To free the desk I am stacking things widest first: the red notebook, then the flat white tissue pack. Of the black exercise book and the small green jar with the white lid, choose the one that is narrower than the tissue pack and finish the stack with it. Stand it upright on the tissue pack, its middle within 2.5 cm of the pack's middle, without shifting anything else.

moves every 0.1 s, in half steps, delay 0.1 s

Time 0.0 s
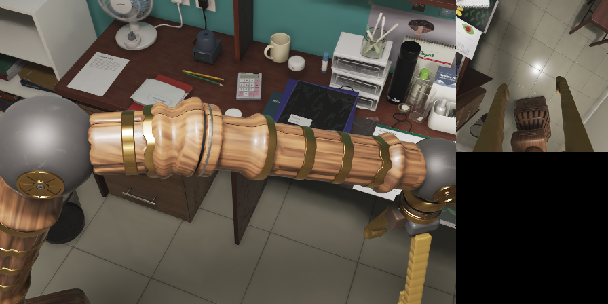C550 R571732366500600500523500403140

hold
R496502511
R488504525
R477506549
R466510571
R460514587
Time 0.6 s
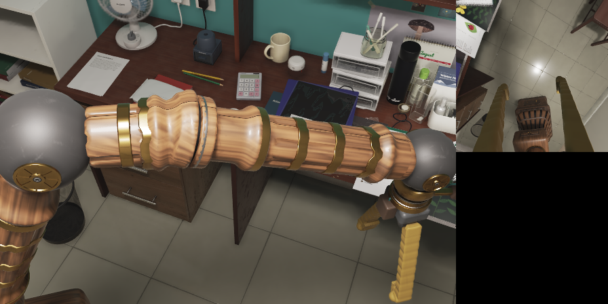C550 R568734374500600500523500403140

R457514595
R456514599
R456516599
R456518599
R456516599
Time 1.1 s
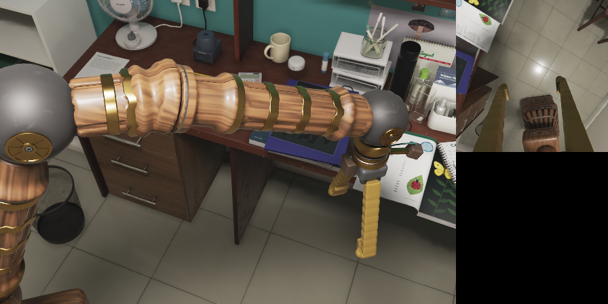C550 R556738400500600499523499403140

R454516598
R454518596
R456518597
R456518597
R454518596
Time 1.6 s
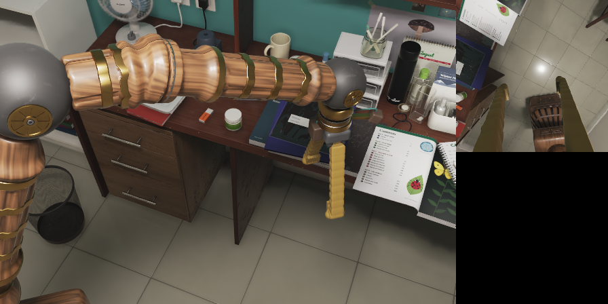C550 R544743426500600499523499403140

R454520596
R456522599
R456522599
R456520597
R456520597
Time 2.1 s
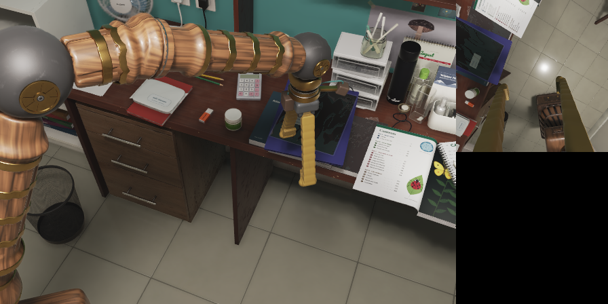C550 R532749453500600499523499403140

R456522597
R456526597
R457526595
R457526595502500501460
R456526597504500501460
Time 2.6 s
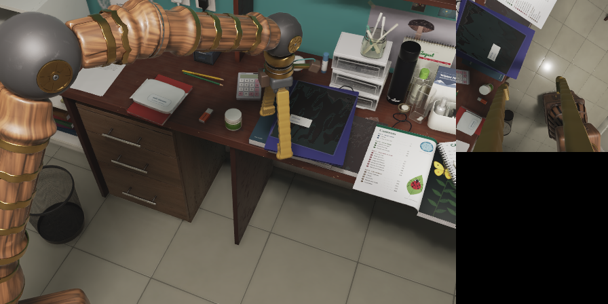C550 R520755479500600499523499403140

R456530597504500501460
R457528595
R458532593
R456534592502500501460
R456536592502500501460
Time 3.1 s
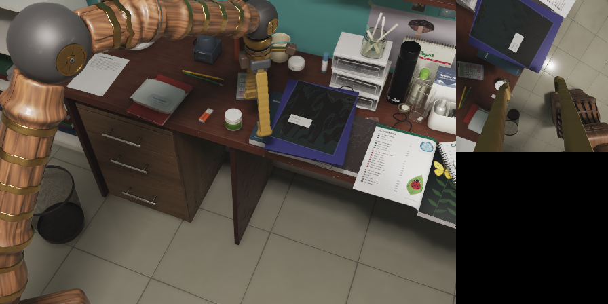C550 R508763505500600499523499403128

R458540593502500501466
R459544589
R460548587
R461554586
R466562577
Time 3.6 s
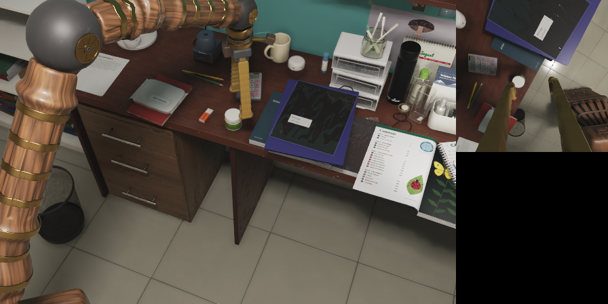C550 R497775529500600499523499403100

R471570564
R481564544
R490550522
R497532507
hold
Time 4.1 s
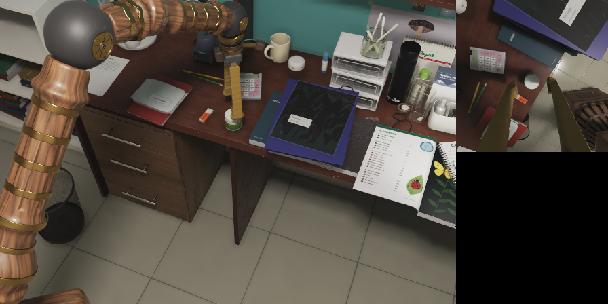C550 R492791542500600499523499403090

hold
hold
hold
R498518499
R495540496
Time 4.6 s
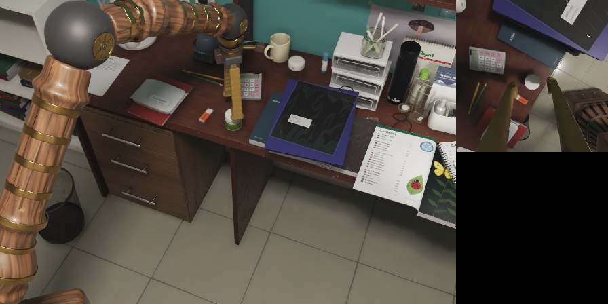C550 R492792542500600500523500403090

R495560496
R496568499500500500460
R496560499500500500460
R498540499503500499460
R501520498
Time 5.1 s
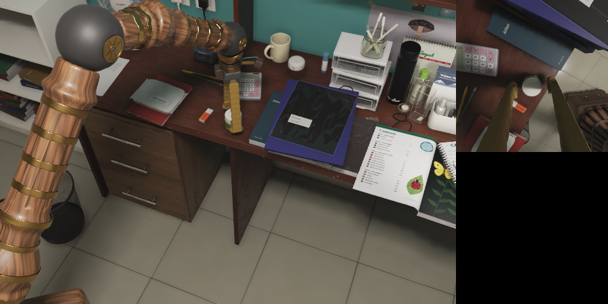C550 R491808541500600500523500403090

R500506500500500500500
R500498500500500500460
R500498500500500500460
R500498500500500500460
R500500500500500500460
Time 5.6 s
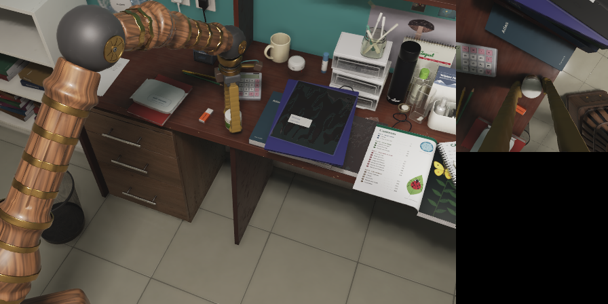C550 R491809541500600500523500403057

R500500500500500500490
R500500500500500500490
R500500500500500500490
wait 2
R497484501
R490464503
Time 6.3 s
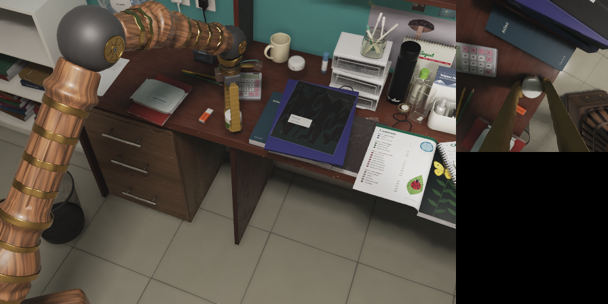C550 R491809541500600500523500403056

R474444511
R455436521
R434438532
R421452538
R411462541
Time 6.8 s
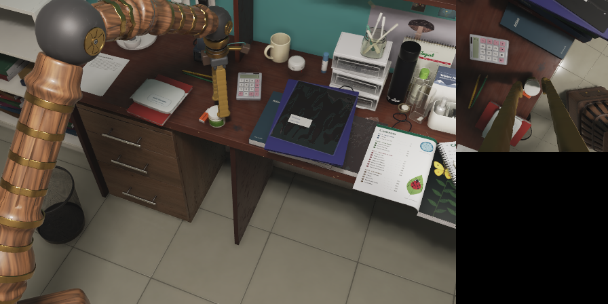C550 R479795547501600500523500403057

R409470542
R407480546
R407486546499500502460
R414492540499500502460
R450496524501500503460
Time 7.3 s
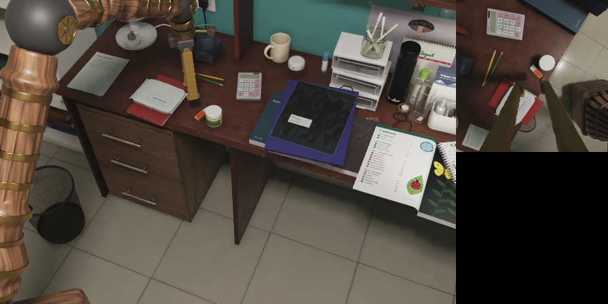C550 R455789559501600499523499403046

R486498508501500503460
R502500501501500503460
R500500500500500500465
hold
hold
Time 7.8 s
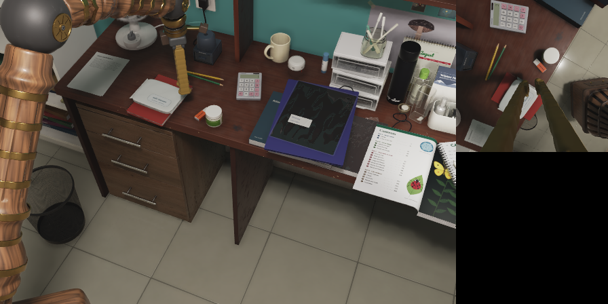C550 R450788561501600499523499403013

hold
hold
R506498496500504500540
R511498494500510500540
R517496489500518500540
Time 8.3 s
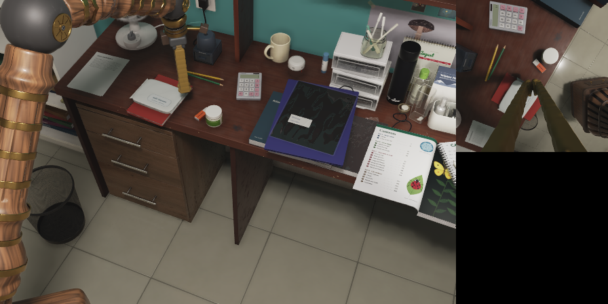C550 R451788560501600499521499402000

R523496485500526500540
R529496481500532500540
R535498477500534500540
R540498475500534500540
R543498472500536500540
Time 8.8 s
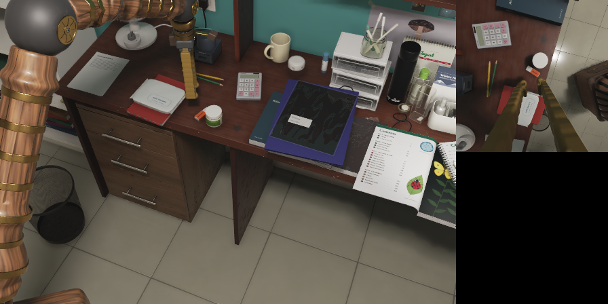C550 R459788556500600499494499400034

R546500470500536500540
R545502472501534498540
R542506473501532498534
R535508477500528500500
R529512481500520500500
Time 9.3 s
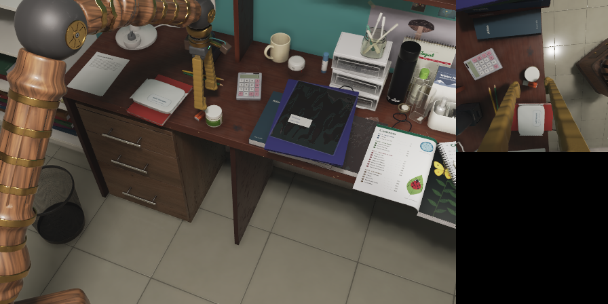C550 R470789548500600500463500407079

R523514485500514500500
R512514492
R505512498
hold
hold
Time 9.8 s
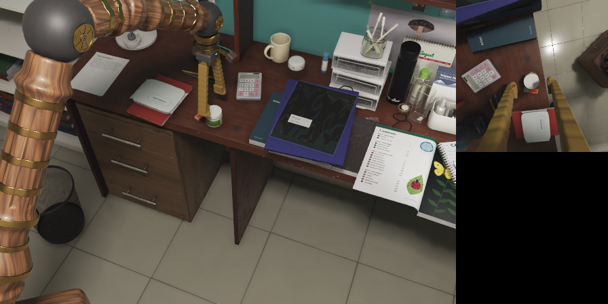C550 R475792546500600500455500410090

hold
hold
R500518500
R499540502
R499562502
R499568502500500500460
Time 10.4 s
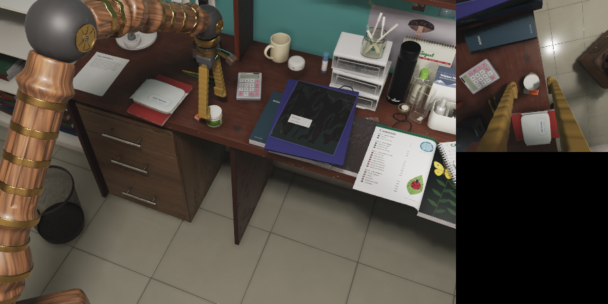C550 R475796546500600500456500410090

R498558499500500500460
R500540500501500498460
R500520500
hold
R500498500500500500460
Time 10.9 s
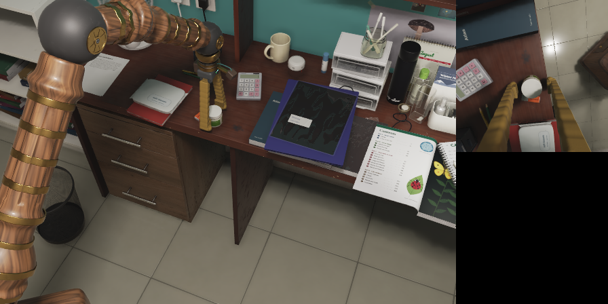C550 R474809546500600500456500410085

R500500500500500500460
R500500500500500500460
R500498500500500500460
R500498500500500500490
R500498500500500500490
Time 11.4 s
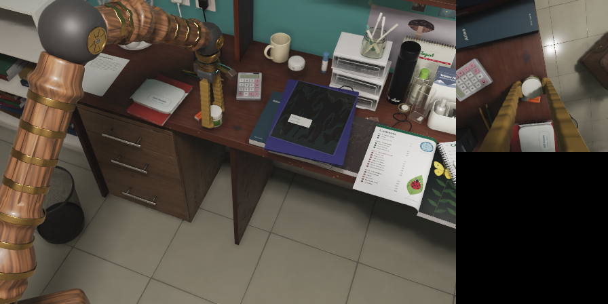C550 R474809546500600500456500410057

R500498500500500500490
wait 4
R500496500
hold
hold
hold
R497480501
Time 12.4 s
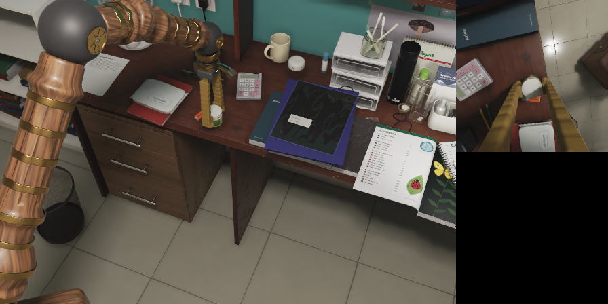C550 R474809546500600500455500410056

R490460505
R470440516
R449434527
R429438539
R414452544
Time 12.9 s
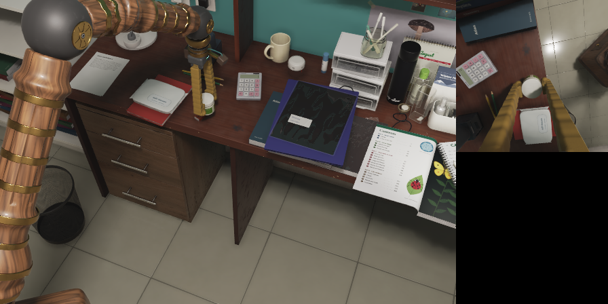C550 R467796551501600500455500410056

R408470550
R405478553
R403490553
R403500553
R408512550
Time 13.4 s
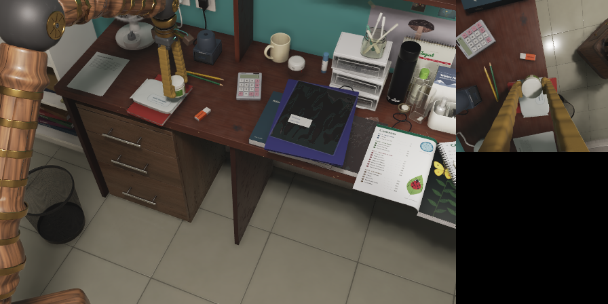C550 R441790565501600499455500410056

R418522546
R443530532
R468530516
R487518506
hold
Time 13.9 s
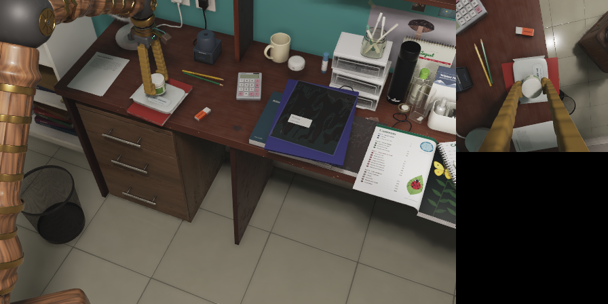C550 R425797573501600499456500410056

hold
hold
R500510500
R500520500
R501522498
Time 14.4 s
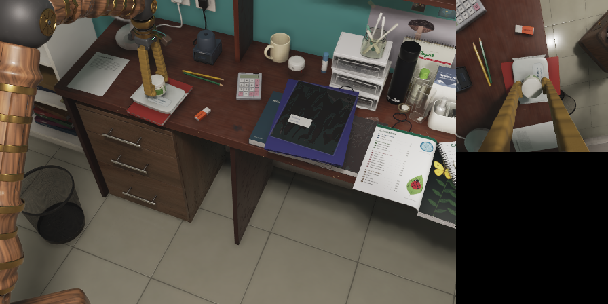C550 R425799574500600500456500410056

R500514500502500501519
R500506500
R500500500500500500500
hold
hold
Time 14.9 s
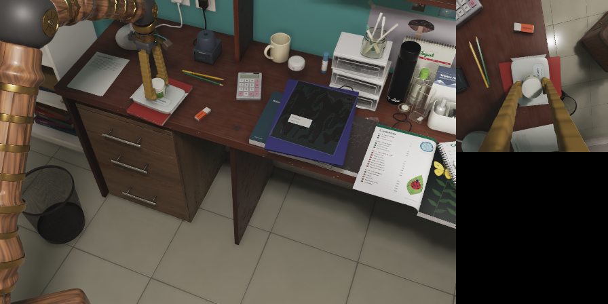C550 R425802573500600500456500410060

hold
hold
hold
R500496500500500500540
R500480500500500500540
R500458500500500500540
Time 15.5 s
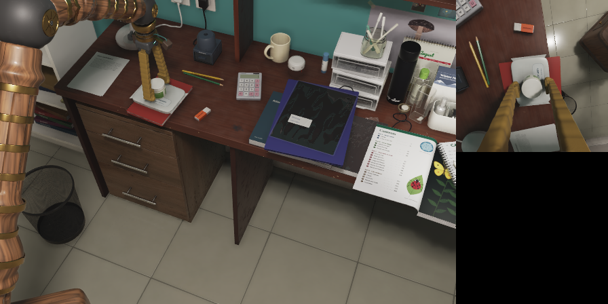C550 R425801573500600500456500410076

R500428500500500500540
R501408498500500500540
R501396498500500500540
R500400500500500500540
R500420500500500500540
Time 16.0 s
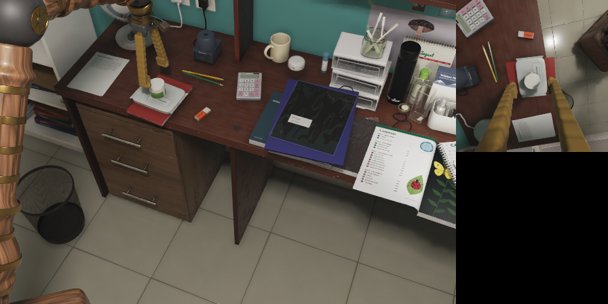C550 R425782573500600501456501410096

R500446500500500500535
R500474500
hold
hold
hold
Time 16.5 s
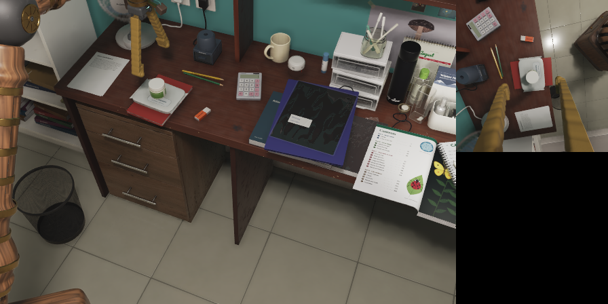C550 R425769573500600501456501410140

R500498500
hold
hold
hold
hold
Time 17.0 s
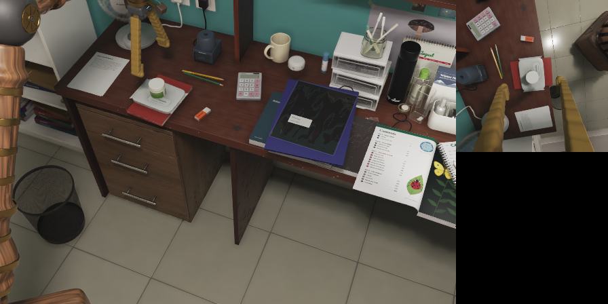C550 R425769573500600501456501410140

hold
hold
hold
hold
hold
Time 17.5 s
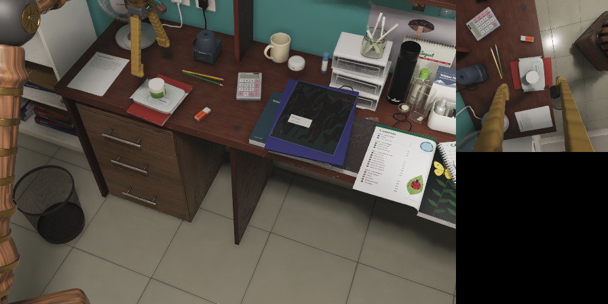C550 R425769573500600501456501410140

done
